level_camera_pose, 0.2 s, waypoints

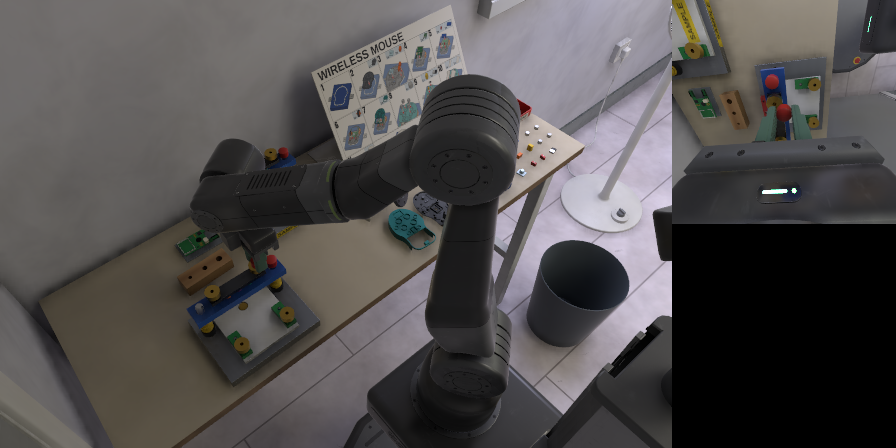R -161 781 559, 0 100 1, 61 0 -79, 21. Base. Camera 945, -2 77 63, 100 2 0
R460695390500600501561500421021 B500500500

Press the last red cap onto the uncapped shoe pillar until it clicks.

R446695382500600500561500421000
